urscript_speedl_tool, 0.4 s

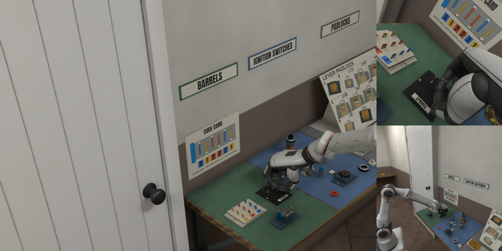R 243 1123 1456, -14 98 10, -82 -18 54, 0, tips 24 57 155, 27 74 157, 9 62 97, -14 58 86, -31 57 78. Base. Camera 1144, -4 49 87, 100 8 0

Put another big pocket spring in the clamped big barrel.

speedl(in_tool([-0.003, 0.009, -0.052, 0.00, 0.00, 0.00]), a=5)
rq_move(254)
set_thumb([0.000, 0.000, 0.000])
set_index([0.000, 0.000, 0.000])
set_middle([0.000, 0.000, 0.000])
set_ring([0.000, 0.000, 0.000])
set_little([0.000, 0.000, 0.000])
set_base([0.000, 0.000, 0.000])
